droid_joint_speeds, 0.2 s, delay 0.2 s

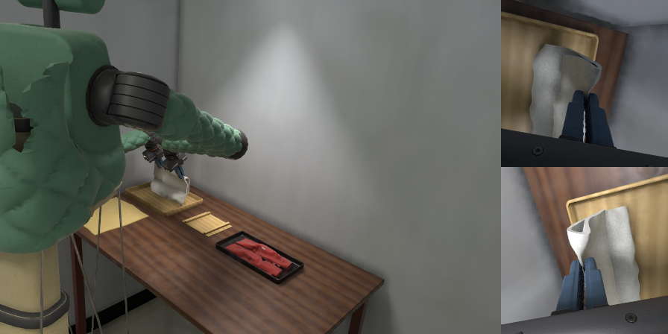R joints 66 11 -93 71 41 -75 2, 905 77 154, 42 -17 -89, -83 33 -45, 5. L joints 34 19 -28 76 23 -72 -91, 967 231 153, 47 -5 -88, 81 -38 45, 5. Torso joints 936. Base. Camera -816 -844 957, 89 30 -35, 35 -93 9

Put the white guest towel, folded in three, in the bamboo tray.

[-0.03, -0.05, 0.01, -0.21, -0.01, 0.13, -0.09, 0.97, 0.08, -0.08, -0.02, -0.24, 0.00, 0.16, -0.05, 0.98, 0.000, 0.000, 0.000, 0.00]
